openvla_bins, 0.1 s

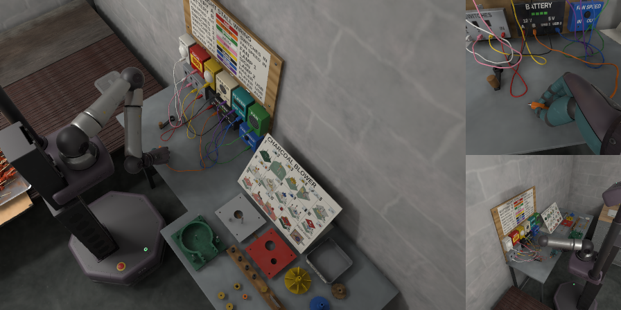R -336 -24 1877, -16 -13 98, 97 -20 13, 0, tips 16 36 124, 17 56 126, 6 44 64, -10 41 57, -21 41 52. Base. Camera 1634, 1 -50 -87

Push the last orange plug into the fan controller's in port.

133 122 118 128 131 134 0 128 126 130 128 130 130 128 129 127 128 128 128 128 129 127 128 128 128
